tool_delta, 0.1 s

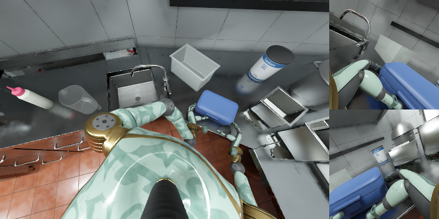R 329 584 145, -40 31 86, 91 0 42, 81, tips 13 -10 103, 17 85 105, 3 89 105. L 205 584 236, 79 31 52, 57 -6 -82, 81, tips 13 11 103, 15 -89 104, 2 -86 106. Camera 1473, 0 92 39, 100 0 0

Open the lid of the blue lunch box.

R502495506501500499493t500500500i502497501m500500500 L502507506504501498492t500500500i503503501m502501500
